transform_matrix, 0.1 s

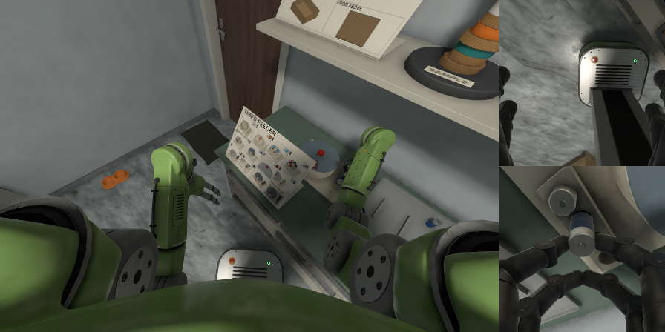R 516 -458 96, 3 -17 -98, 98 21 0, 18, tips 18 -17 146, 18 17 146, -18 6 142, -18 -5 141. L 325 211 180, 0 0 -100, 0 -100 0, 126, tips 18 74 147, 18 -74 147, -18 -74 147, -18 74 147. Base. Camera 101 3 781, 53 3 -85, 6 -100 0
right matrix: -0.207 0.978 0.034 0.516 0.963 0.210 -0.172 -0.458 -0.175 -0.003 -0.985 0.096; gripper: 0.018; thumb: 0.018 -0.017 0.146; index: 0.018 0.017 0.146; middle: -0.018 0.006 0.142; ring: -0.018 -0.005 0.141
left matrix: 1.000 0.000 -0.001 0.325 0.000 -1.000 0.002 0.211 -0.001 -0.002 -1.000 0.180; gripper: 0.126; thumb: 0.018 0.074 0.147; index: 0.018 -0.074 0.147; middle: -0.018 -0.074 0.147; ring: -0.018 0.074 0.147
base: 0.000 0.000 0.000

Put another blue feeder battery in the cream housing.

right matrix: -0.208 0.977 0.036 0.516 0.962 0.211 -0.172 -0.458 -0.175 -0.001 -0.985 0.089; gripper: 0.003; thumb: 0.018 0.005 0.136; index: 0.018 -0.014 0.131; middle: -0.018 -0.012 0.132; ring: -0.018 0.012 0.132
left matrix: 1.000 0.000 -0.002 0.325 0.000 -1.000 0.001 0.212 -0.002 -0.001 -1.000 0.180
